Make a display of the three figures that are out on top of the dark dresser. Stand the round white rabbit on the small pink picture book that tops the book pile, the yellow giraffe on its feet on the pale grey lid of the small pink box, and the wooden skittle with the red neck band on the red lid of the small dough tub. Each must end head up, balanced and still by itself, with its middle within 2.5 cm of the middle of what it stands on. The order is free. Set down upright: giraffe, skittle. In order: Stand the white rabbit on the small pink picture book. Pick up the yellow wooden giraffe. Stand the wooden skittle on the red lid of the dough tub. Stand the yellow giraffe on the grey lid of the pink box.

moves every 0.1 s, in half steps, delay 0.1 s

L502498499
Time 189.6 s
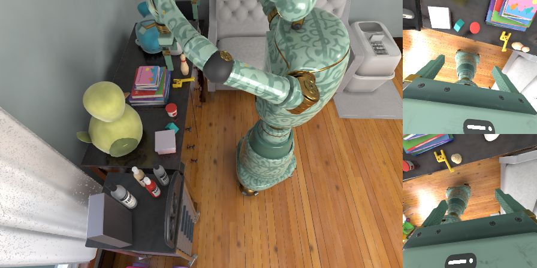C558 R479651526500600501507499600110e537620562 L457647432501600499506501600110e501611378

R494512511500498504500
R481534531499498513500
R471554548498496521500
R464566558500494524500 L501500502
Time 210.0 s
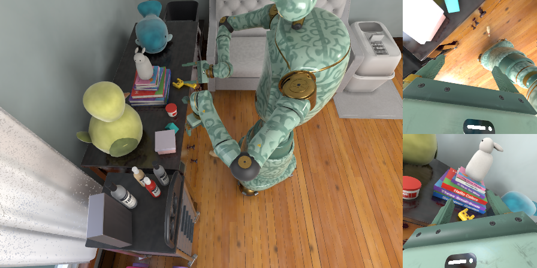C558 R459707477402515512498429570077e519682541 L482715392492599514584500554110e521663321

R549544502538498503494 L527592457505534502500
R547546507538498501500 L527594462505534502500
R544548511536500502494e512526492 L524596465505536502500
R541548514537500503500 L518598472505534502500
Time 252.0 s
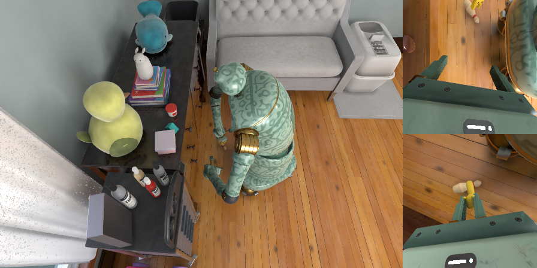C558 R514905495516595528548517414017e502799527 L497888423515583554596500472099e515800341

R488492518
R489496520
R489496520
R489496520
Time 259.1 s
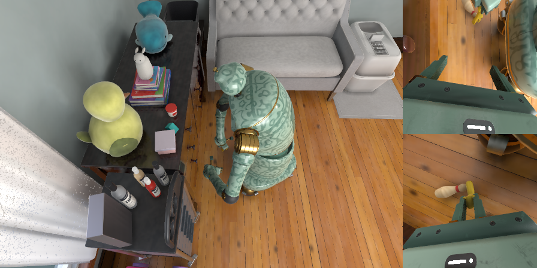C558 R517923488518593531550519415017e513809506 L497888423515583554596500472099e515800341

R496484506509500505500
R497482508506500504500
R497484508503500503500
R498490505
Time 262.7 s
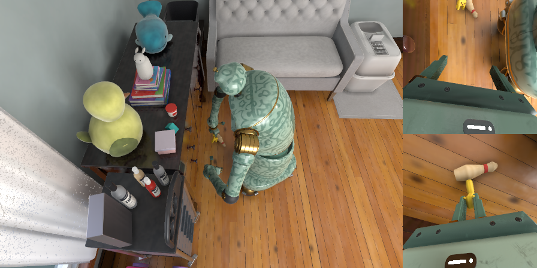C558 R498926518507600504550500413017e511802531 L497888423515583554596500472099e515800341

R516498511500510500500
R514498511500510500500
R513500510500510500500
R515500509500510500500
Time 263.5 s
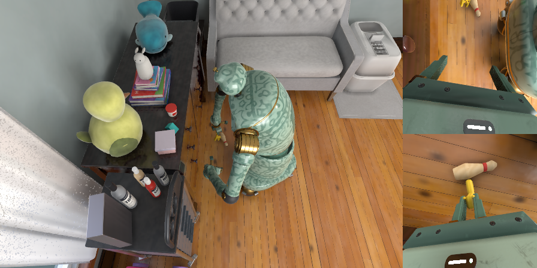C558 R504926522507600503537500407017e515802536 L497888423515583554596500472099e515800341

R487466495
R490446498
R497432499
R500436500
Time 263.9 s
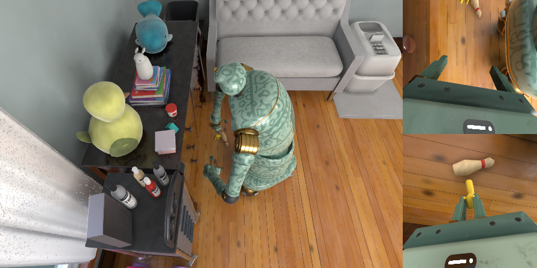C558 R504919522507600503534501406017e514797544 L497888423515583554596500472099e515800341

R503452501
R503474501
hold
hold
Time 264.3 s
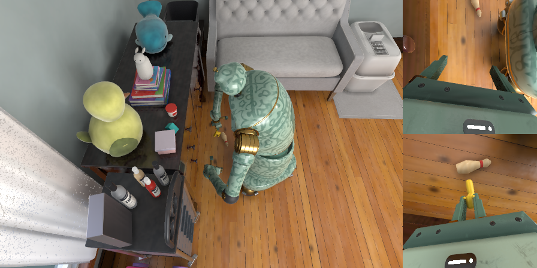C558 R504908522507600503533500406017e514790553 L497888423515583554596500472099e516800341

hold
R505498496499514498500
R507498490498530495500
R506500489498534495500
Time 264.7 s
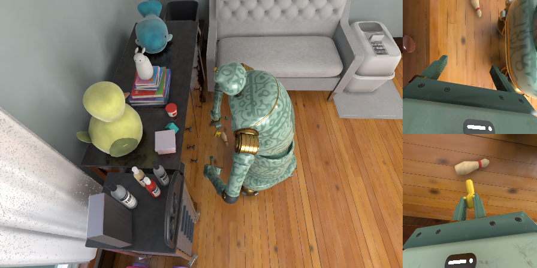C558 R504908521509600502526499404017e514790553 L497888423515583554596500472099e515800341

R504500489498534495500
R506498489498534495500
R507498490498534496500
R508498490498534496500
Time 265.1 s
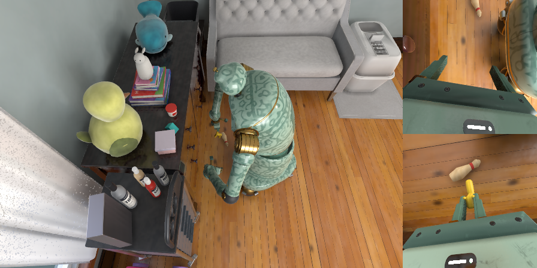C558 R505908519512599498504497400017e515791553 L497888423515583554596500472099e515800341

R506498489498534495500
R508500488498534495500
R508500488498534495500
R508498488498534495500
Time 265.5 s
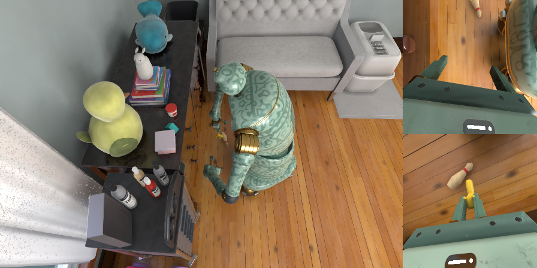C558 R507908516515599492474496403017e517792553 L497888423515583554596500472099e515800341

R508498488498532496500e503500501
R510500487497532497500
R509500485496534495500
R510500487498534495500
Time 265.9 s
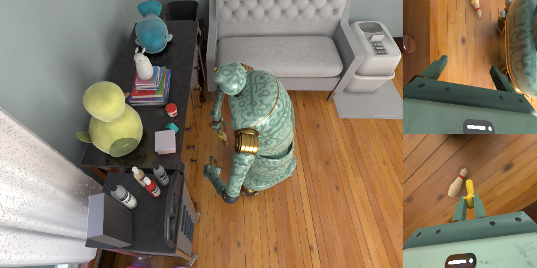C558 R509908513515598486450495413017e519792553 L497888423515583554596500472099e515800341

R509498485498534495500
R511498484498534495500
R512500484498534496500
R514500483498534496500
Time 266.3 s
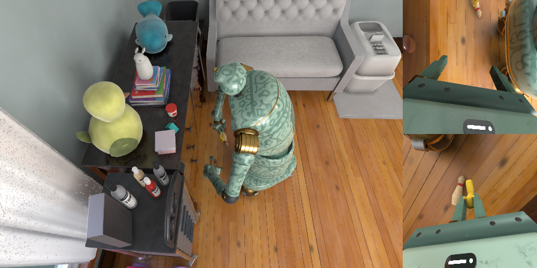C558 R511908510515597481429497429017e521793553 L497888423515583554596500472099e515800341

R514500483498534495500
R515500480496532495500
R518502477496532495500
R526504471498534495500
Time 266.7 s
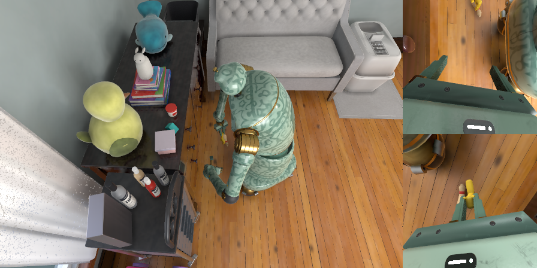C558 R514909506512596475414498450017e526794553 L497888423515583554596500472099e515800341

R535506465498532496500
R546514460499522498500
R551526457499510498500
R543540468
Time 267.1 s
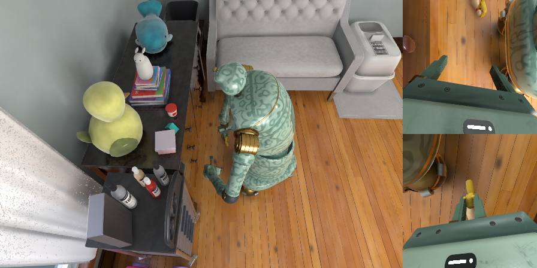C558 R523912498510595472405500468017e533798551 L497888423515583554596500472099e515800341

R529550481
R516550493
R508542499
R503534503
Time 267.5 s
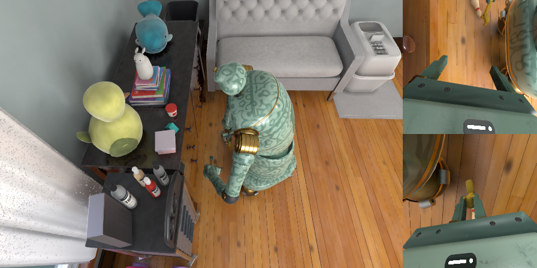C558 R528922494510595471405500468017e535804541 L497888423515583554596500472099e515800341

R501526502
R499514503
hold
hold
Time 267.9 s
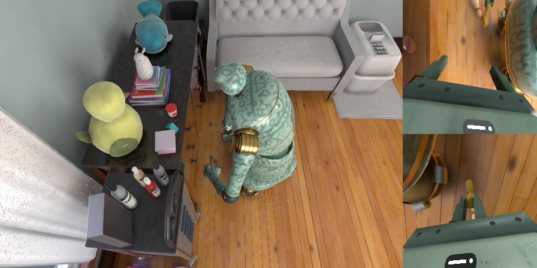C558 R529927495510595472405500468017e532807535 L497888423515583554596500472099e515800341

hold
R502500499
R502504499
R499506498
R499506498
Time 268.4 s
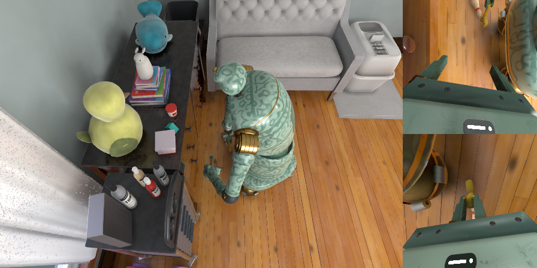C558 R529928495510595472405500468017e532807534 L497888423515583554596500472099e516800341

R500504500
R502502499
R500504500
R498506505
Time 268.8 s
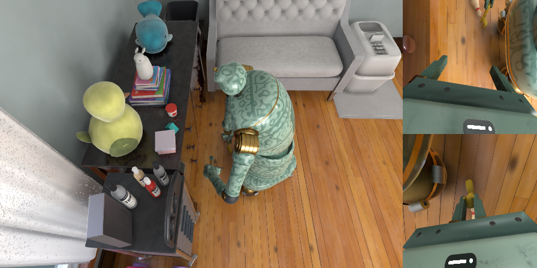C558 R529929494510595472405500468017e531808533 L497888423515583554596500472099e515800341

R498506510
R497506512
R497506512503500501500
R497508512
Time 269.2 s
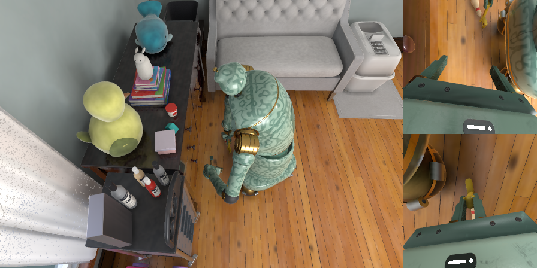C558 R528929496510595471405500468017e529808533 L497888423515583554596500472099e515800341

R496508515
R495508513
R495508513
R497508512
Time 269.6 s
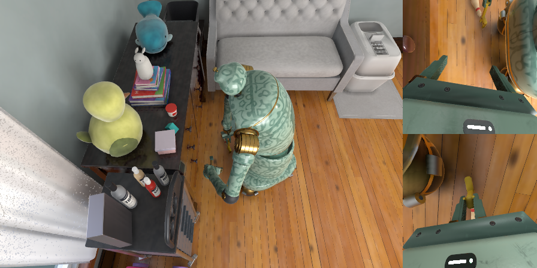C558 R527930498510595471405500468017e529808532 L497888423515583554596500472099e515800341

R497508512
R497510512
R497510508
hold
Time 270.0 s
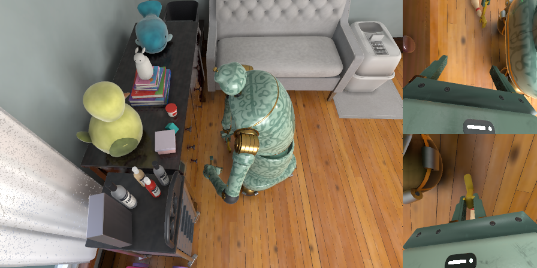C558 R527931501510595471405500468017e531809531 L497888423515583554596500472099e515800341

hold
hold
R501506497
hold
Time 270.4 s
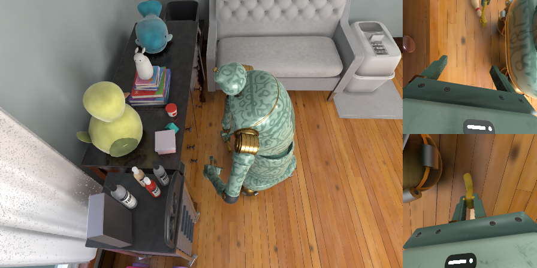C558 R526932501510595471405500468017e531809530 L497888423515583554596500472099e515800342

hold
hold
R501496497
R502494495
R500494496
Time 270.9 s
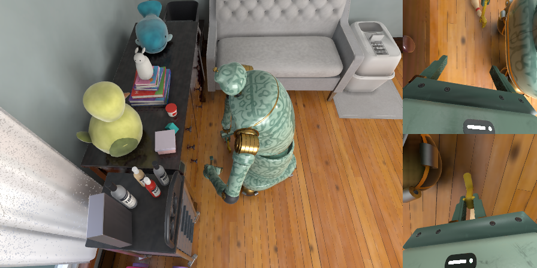C558 R526932501510595472405500468017e531809531 L497888423515583554596500472099e516800341

hold
hold
hold
R498500510
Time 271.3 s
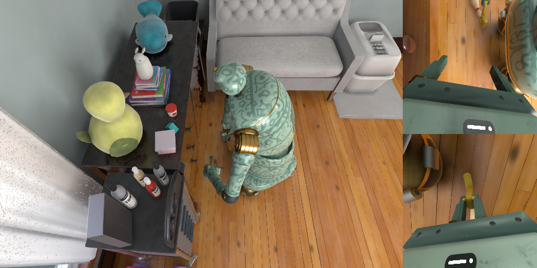C558 R526931501510595472405500468017e530808531 L496888423515583554596500472099e515800341

R494502520500502500500
R493502523
R496500520
R496500515
